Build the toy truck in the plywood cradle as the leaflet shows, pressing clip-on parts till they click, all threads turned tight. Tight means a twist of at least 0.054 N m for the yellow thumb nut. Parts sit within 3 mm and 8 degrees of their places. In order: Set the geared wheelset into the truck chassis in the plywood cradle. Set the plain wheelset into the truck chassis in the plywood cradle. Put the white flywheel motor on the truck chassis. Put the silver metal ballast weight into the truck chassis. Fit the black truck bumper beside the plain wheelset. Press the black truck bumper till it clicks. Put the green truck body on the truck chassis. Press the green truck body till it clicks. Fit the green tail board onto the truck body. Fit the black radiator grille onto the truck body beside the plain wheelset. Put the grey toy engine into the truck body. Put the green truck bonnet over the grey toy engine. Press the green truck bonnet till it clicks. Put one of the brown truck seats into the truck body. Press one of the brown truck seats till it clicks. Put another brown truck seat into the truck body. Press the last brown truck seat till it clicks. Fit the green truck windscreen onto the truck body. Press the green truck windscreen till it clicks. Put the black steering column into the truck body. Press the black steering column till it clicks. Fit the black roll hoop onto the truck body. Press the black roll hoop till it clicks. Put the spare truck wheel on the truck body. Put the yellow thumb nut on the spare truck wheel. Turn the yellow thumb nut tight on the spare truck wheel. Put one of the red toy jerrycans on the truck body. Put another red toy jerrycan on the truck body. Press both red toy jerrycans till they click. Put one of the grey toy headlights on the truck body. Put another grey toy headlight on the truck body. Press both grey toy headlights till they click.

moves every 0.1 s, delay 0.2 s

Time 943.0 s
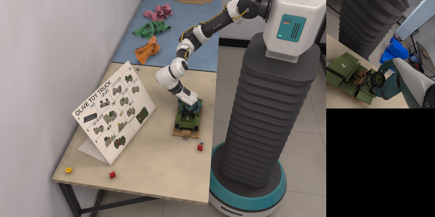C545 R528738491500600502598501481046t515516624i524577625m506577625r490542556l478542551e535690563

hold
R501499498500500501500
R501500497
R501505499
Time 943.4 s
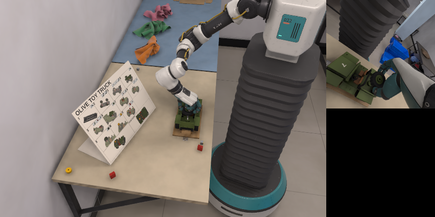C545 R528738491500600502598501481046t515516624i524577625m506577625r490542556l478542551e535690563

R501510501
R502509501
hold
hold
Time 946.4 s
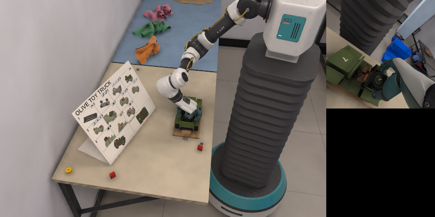C545 R528750491498600504598502481066t515506624i524587626m507587625r490540559l478540554e543698559

Rm500499500r500500502l501499504
Rr500500502l500500502
Rr500500502l500500502
Rr500500502
R500497500r500500502
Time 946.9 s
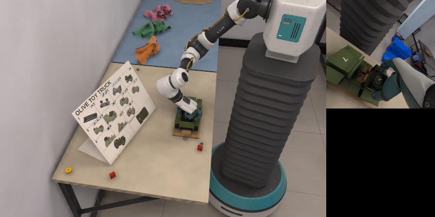C545 R528750491498600504598502481067t515506624i524588626m506587625r490540564l478539559e543698559

R500491500
R501484500
R501481500
R501482500
R501488500
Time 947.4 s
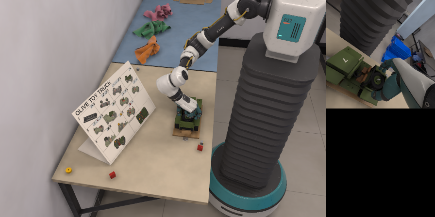C545 R528747491498600504598502481067t515506624i524588626m507587625r490540566l478539560e541696560

hold
hold
hold
R498497497500504500500t500512500i500489500m500488500
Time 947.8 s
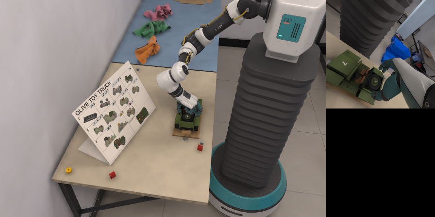C545 R528742492498600504598502481067t515506624i524588626m507587625r490540566l478539560e539693561

R496494495500509500500
R493491492500514500500t500511500i500489500m500490500
R493490491500518500500t500503500m500496500
R492489490499520500500t500502500
R491489490499521500500t500502499i499497499m500498499
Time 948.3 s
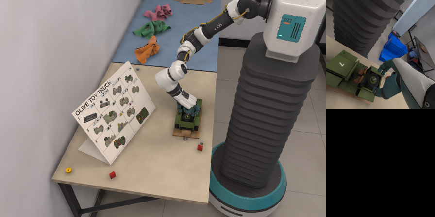C545 R525740489499600504595502468043t515518625i524575626m506575625r490540566l478539560e535690563

R491489489499521500500t500508499i499495499m500495499r500501498l500501498
R491489489500520500500t500501500i500501500m499500500r500500501l501500500
R491489489500520500500i500502500m500502500r500500501
R491489489499521500500l500500501
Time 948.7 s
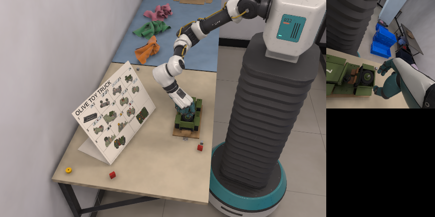C545 R522737486500600504583502445036t515521624i523572625m506572625r490540565l478539559e532684567

R491489489499521501500m500501500
R492489490500520501500
R492488490500521500500
R491489489499521500500
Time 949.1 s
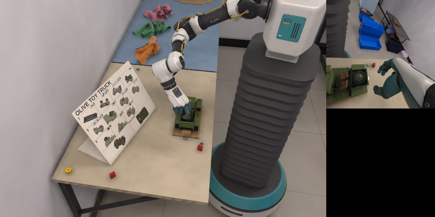C545 R518733482501600503564502423038t515520624i523573625m506574625r490540566l478539560e529678571

R490489489499521501500
R492489489500520500500
R492488489500520500500
R492489489499521501500
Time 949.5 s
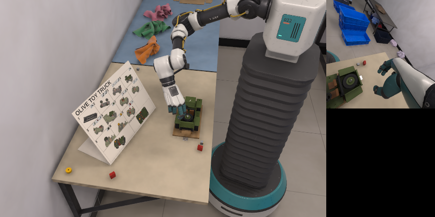C545 R514729478502600502539502408039t515520624i523574625m506574625r490540566l478539560e527673573

R491489489500521501500
R491490489500520500500
R491489489500520500500
R492489489500521501500
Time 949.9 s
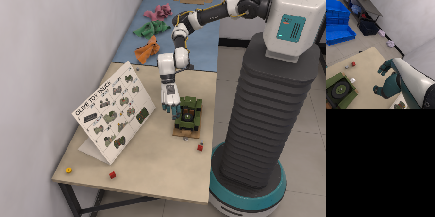C545 R510725474502600502511501401039t515520624i523574625m506574625r490540566l478539560e527674573

R492489489500521501500
R492489489500521501500
R491489489500520501500
R491489489500520501500
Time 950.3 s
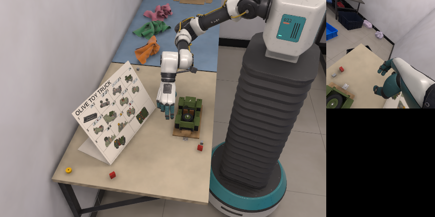C545 R506721470502600501482501402039t515520624i523574625m506574625r490540566l478539560e531681569

R491489489500520501500
R492489489500521501500
R492489489500521500500
R492489490501521500500
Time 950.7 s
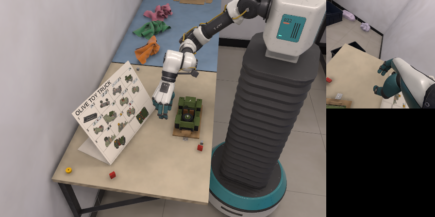C545 R501716465502600500451501413039t515520624i523574625m506574625r490540566l478539560e539695556

R491489489501521501500
R492489489501520501500
R492489489501520501500
R491489490500521501500
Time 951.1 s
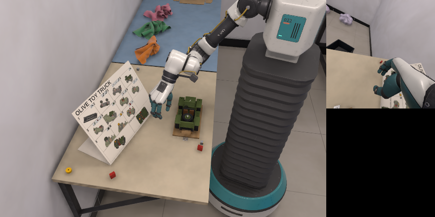C545 R497713462502600499430501428039t515520624i523574625m506574625r490540566l478539560e544701544

R491489490500520501500
R492489491501519501500
R494491492501516501500
R496493494501512501500
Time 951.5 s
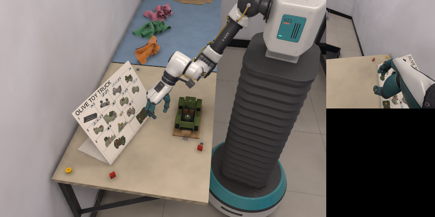C545 R493709458501600499413501451039t515520624i523574625m506574625r490540566l478539560e549703528

R499495497500506500500
R500497499500502500500
hold
hold
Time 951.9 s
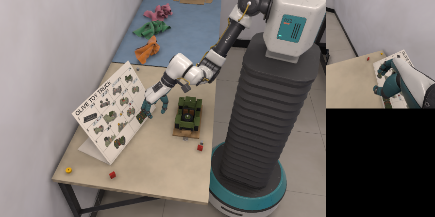C545 R491706455501600500406501467039t515520624i523574625m506574625r490540566l478539560e552702518

hold
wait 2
R502498501
R503497501
hold
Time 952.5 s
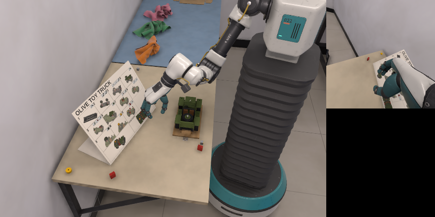C545 R491706455501600500406501467039t515520624i523574625m506574625r490540566l478539560e552702518

R502498500
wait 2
B502500500
B506500502
B513500504
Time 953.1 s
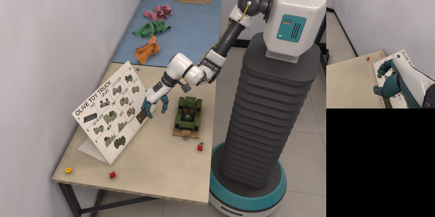C545 R491706455501600500406501467039t515520624i523574625m506574625r490540566l478539560e552702518

B521499506
B528499507
B535499509
B539500510
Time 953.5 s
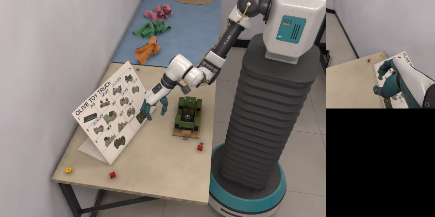C545 R490706448501600499406500466039t515520624i523574625m506574625r490540566l478539560e548702510

B543499511
B546499512
B549499513
B550500513
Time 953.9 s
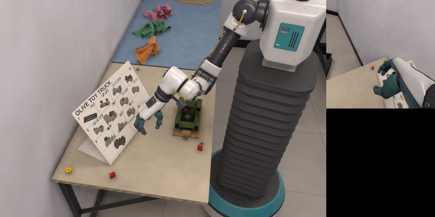C545 R484706428501600500407501463039t515520624i523574625m506574625r490540566l478539560e541702491

B548500512
B547499512
B545499512
B540499511
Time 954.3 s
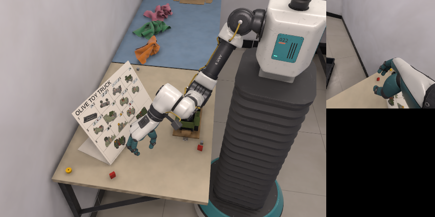C545 R479706407501600500408501460039t515520624i523574625m506574625r490540566l478539560e535702475

B535500509
B530500507
B523499506
B516499505
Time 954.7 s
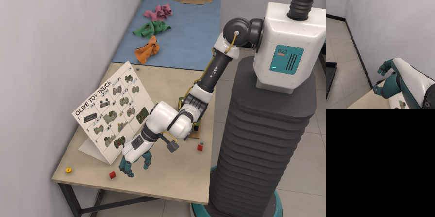C545 R475706387501600500410501457039t515520624i523574625m506574625r490540566l478539560e529702456

B509500503
hold
hold
hold
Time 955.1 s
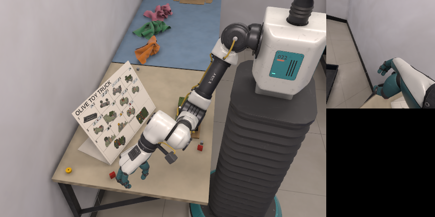C545 R474706378501600500410501456039t515520624i523574625m506574625r490540566l478539560e526702448

hold
hold
hold
hold
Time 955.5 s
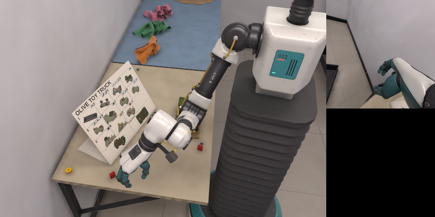C545 R474706378501600500410501456039t515520624i523574625m506574625r490540566l478539560e527702448

hold
hold
R502499501
R501504501e498505501
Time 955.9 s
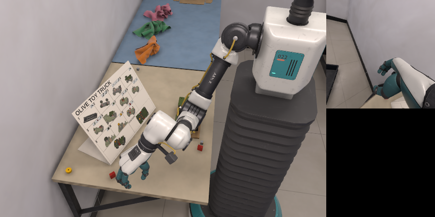C545 R474706378501600500410501456039t515520624i523574625m506574625r490540566l478539560e527702448

R501511500e498512501
R501518500e497520501
R501522500e498524501
R501526501e498526503
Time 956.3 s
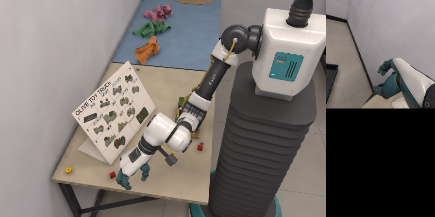C545 R474710378501600500410501456039t515520624i523574625m506574625r490540566l478539560e527704448

R501526501e498525503
R502522501e498524501
R502521500e497523501
R502520500e497523500
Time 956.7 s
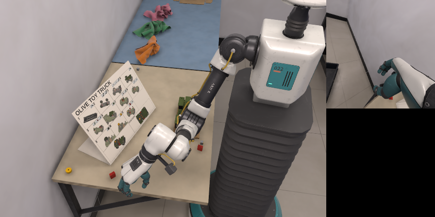C545 R474721378501600500410501456039t515520624i523574625m506574625r490540566l478539560e527714449

R501521500e496523500
R501520501e496523500
R501521501e496523501
R501519501500500500500e496522500
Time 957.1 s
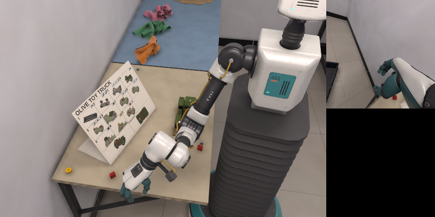C545 R474732378501600500410501456039t515520624i523574625m506574625r490540566l478539560e526727449

R501519500e496522500
R502519500e496522500
R502519501e496523500
R501520501e495524501
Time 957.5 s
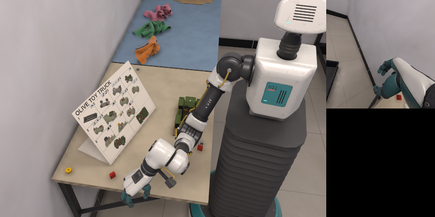C545 R474740378501600500410501456039t515520624i523574625m506574625r490540566l478539560e525736449

R501519501e494524500
R501515500e493522499
R501509500e494516498
R501502501
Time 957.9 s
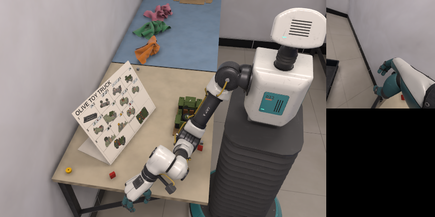C545 R474749378501600500410501456039t515520624i523574625m506574625r490540566l478539560e524746448

hold
hold
hold
R501500500
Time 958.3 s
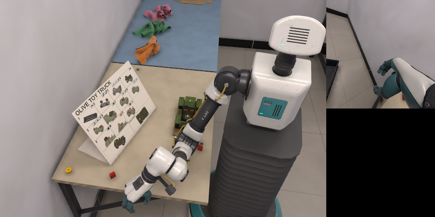C545 R474749378501600500410501456039t515520624i523574625m506574625r490540566l478539560e523748448

hold
R497499503
R489501509500502500500
R477502517500504500500
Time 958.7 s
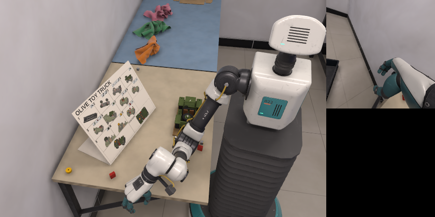C545 R474749378501600500410501456039t515520624i523574625m506574625r490540566l478539560e523747448

R466504524500505500500
R458504529500506501500
R456504531500507501500
R455504531500507500500
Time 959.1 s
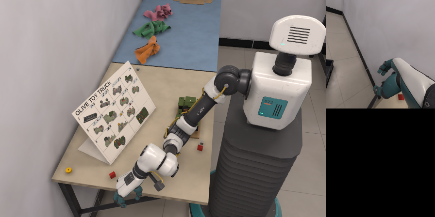C545 R463751385501600500408501461039t515520624i523574625m506574625r490540566l478539560e514744457

R456504530500507500500
R455503530500507501500
R455503531500507501500
R455504531499507500500
